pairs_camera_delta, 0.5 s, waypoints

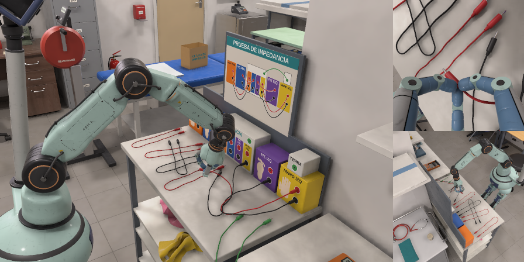R 35 152 1320, -23 66 72, 74 60 -31, 4, tips 0 -12 130, 9 3 133, -9 3 133. Camera 1677, 1 -88 -47

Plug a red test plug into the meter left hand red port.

position x=+36 y=-24 z=+11 rotation rx=+5.4 ry=+33.0 rz=+19.5 grip=-4 thumb thumb_x=+0 thumb_y=+1 thumb_z=+0 index index_x=-7 index_y=-2 index_z=-4 middle middle_x=+7 middle_y=-3 middle_z=-5
